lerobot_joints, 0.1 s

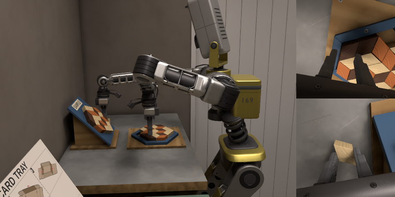R joints 88 25 -91 43 -90 87 9, 609 -264 59, 0 0 -100, -14 99 0, 32. L joints 112 8 -114 107 -72 65 96, 342 -20 71, -2 0 -100, 10 -99 0, 35. Torso joints 381. Base. Camera 240 1313 538, 8 -97 -23, -100 -8 -2
{"right_j1.pos": 87.8, "right_j2.pos": 25.2, "right_j3.pos": -91.3, "right_j4.pos": 42.6, "right_j5.pos": -89.8, "right_j6.pos": 86.8, "right_j7.pos": 9.3, "right_grip.pos": 29, "left_j1.pos": 111.9, "left_j2.pos": 7.6, "left_j3.pos": -114.3, "left_j4.pos": 106.5, "left_j5.pos": -72.1, "left_j6.pos": 64.6, "left_j7.pos": 95.9, "left_grip.pos": 31, "t1.pos": 380.5, "forward.pos": 0.0, "left.pos": 0.0, "turn_left.pos": 0.0}

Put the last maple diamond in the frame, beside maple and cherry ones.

{"right_j1.pos": 90.8, "right_j2.pos": 28.8, "right_j3.pos": -90.8, "right_j4.pos": 50.9, "right_j5.pos": -89.3, "right_j6.pos": 89.9, "right_j7.pos": 11.0, "right_grip.pos": 26, "left_j1.pos": 115.0, "left_j2.pos": 11.6, "left_j3.pos": -114.1, "left_j4.pos": 110.3, "left_j5.pos": -70.3, "left_j6.pos": 65.3, "left_j7.pos": 94.9, "left_grip.pos": 68, "t1.pos": 379.1, "forward.pos": 0.0, "left.pos": 0.0, "turn_left.pos": 0.0}
